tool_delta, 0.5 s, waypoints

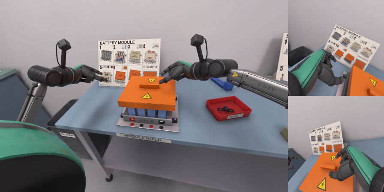R 60 253 460, -82 54 19, 21 -2 98, 33, tips 15 14 125, 15 81 126, 7 43 71, -10 41 62, -21 40 56. L -209 247 495, 69 59 42, 51 0 -86, 39, tips 15 -10 124, 15 -84 126, 7 -44 74, -10 -40 66, -22 -39 60. Base. Head 35 30. Camera 445, -5 60 80, 100 8 0

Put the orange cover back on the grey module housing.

R498479408490495510507t500495500i501504500m500500503r500500504l500500503 L500500500500500500501t500500500i500500500m500501500r500499499l500499499 B500500500
